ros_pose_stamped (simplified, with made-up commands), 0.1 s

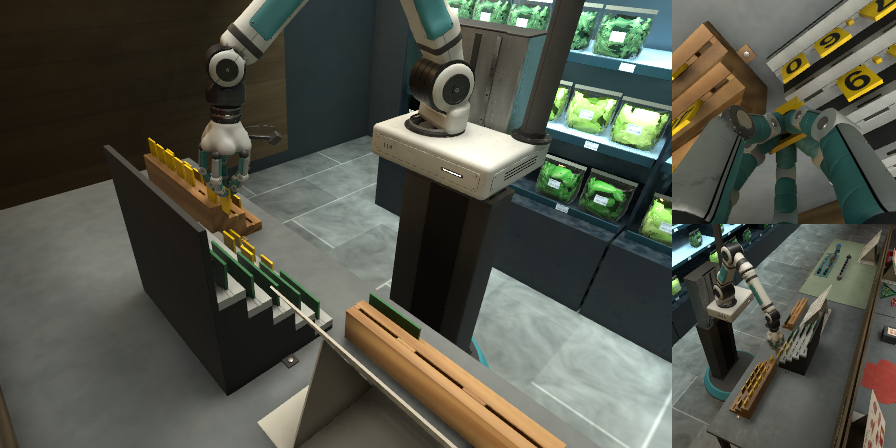R 531 -183 177, 10 -1 -100, 100 -1 10, 13, tips 0 -10 145, 10 -3 147, 9 15 146, -8 14 147, -10 -3 147. Base. Camera 925 573 627, -58 -61 -55, -74 68 3
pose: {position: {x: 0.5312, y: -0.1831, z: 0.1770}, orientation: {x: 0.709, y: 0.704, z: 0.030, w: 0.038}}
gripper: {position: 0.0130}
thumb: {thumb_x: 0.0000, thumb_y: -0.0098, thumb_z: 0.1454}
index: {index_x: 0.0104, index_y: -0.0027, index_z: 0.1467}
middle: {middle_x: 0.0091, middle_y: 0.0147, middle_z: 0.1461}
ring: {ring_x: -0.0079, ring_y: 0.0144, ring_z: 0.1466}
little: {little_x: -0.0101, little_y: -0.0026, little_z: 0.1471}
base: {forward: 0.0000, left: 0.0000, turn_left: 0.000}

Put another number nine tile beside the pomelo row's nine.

pose: {position: {x: 0.5573, y: -0.1653, z: 0.1527}, orientation: {x: 0.708, y: 0.704, z: 0.033, w: 0.038}}
gripper: {position: 0.0000}
thumb: {thumb_x: 0.0000, thumb_y: -0.0073, thumb_z: 0.1440}
index: {index_x: 0.0063, index_y: 0.0003, index_z: 0.1440}
middle: {middle_x: 0.0075, middle_y: 0.0109, middle_z: 0.1448}
ring: {ring_x: -0.0059, ring_y: 0.0088, ring_z: 0.1439}
little: {little_x: -0.0060, little_y: 0.0013, little_z: 0.1443}
base: {forward: 0.0000, left: 0.0002, turn_left: 0.000}
